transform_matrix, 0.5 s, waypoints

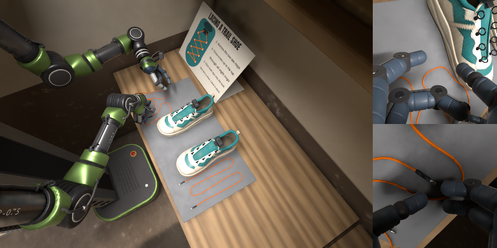R 361 72 29, 4 -5 -100, -75 -66 0, 14, tips 0 -16 129, 12 15 131, -12 15 130. L 512 129 126, 35 -62 -70, -52 -75 40, 15, tips 0 34 145, 12 -18 147, -12 21 97. Base. Camera 356 -367 800, 19 36 -91, 88 -47 0
right matrix: 0.657 -0.753 0.037 0.361 -0.752 -0.658 -0.045 0.072 0.058 0.002 -0.998 0.029; gripper: 0.014; thumb: 0.000 -0.016 0.129; index: 0.012 0.015 0.131; middle: -0.012 0.015 0.130
left matrix: 0.780 -0.517 0.352 0.512 -0.221 -0.754 -0.619 0.129 0.586 0.405 -0.702 0.126; gripper: 0.015; thumb: 0.000 0.034 0.145; index: 0.012 -0.018 0.147; middle: -0.012 0.021 0.097
base: 0.000 0.000 0.000

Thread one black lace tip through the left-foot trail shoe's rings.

right matrix: 0.664 -0.747 0.043 0.367 -0.743 -0.665 -0.072 0.070 0.082 0.016 -0.996 0.008; thumb: 0.000 -0.017 0.129; index: 0.012 0.015 0.130
left matrix: 0.780 -0.517 0.352 0.512 -0.221 -0.754 -0.619 0.129 0.585 0.405 -0.702 0.126; index: 0.012 -0.017 0.147
